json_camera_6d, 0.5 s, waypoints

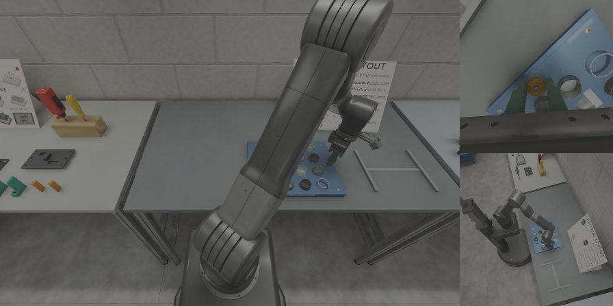R 389 23 792, 0 66 75, -64 58 -50, 29. Base. Head 0 49. Camera 670, 0 -66 -75
{"arm": {"position": [0.389, 0.023, 0.792], "rotation": [0.766, 0.482, -0.426, -0.643, 0.577, -0.504], "gripper": 0.029}, "base": [0.000, 0.000, 0.000], "head": [-0.001, 0.851]}

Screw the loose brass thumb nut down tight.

{"arm": {"position": [0.389, 0.022, 0.792], "rotation": [0.452, 0.668, -0.591, -0.892, 0.340, -0.298], "gripper": 0.000}, "base": [0.000, 0.000, 0.000], "head": [-0.003, 0.850]}
